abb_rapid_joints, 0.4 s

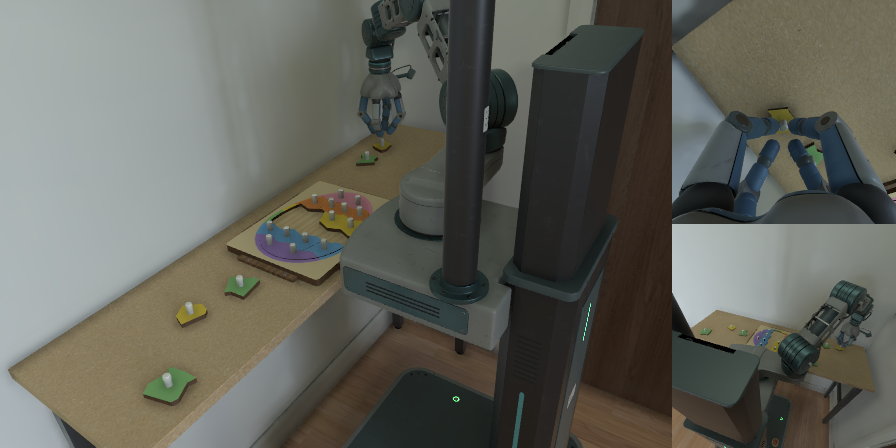R joints 89 -54 44 78 0 59 -141, 450 -432 861, 0 1 -100, -29 96 1, 24, tips 0 -22 157, 21 0 157, 0 21 158, -22 0 158. Torso joints 567. Base. Camera -339 800 1454, 53 -67 -52, -81 -58 -8
MoveAbsJ [88.6,-53.9,43.8,77.9,-0.2,58.6,-141.1], vmax, fine, tool0;
g_MoveTo 23.8;
Set_thumb [0.0,-21.6,157.1];
Set_index [21.3,0.0,157.4];
Set_middle [0.0,21.2,157.6];
Set_ring [-21.9,0.0,157.6];
Set_torso [566.6];
Set_base [0.0,0.0,0.0];

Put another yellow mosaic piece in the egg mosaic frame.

MoveAbsJ [88.6,-54.3,43.9,78.3,0.2,58.0,-141.2], vmax, fine, tool0;
g_MoveTo 24.3;
Set_thumb [0.0,-22.2,157.2];
Set_index [22.1,0.0,157.5];
Set_middle [0.0,22.1,157.6];
Set_ring [-22.0,0.0,157.5];
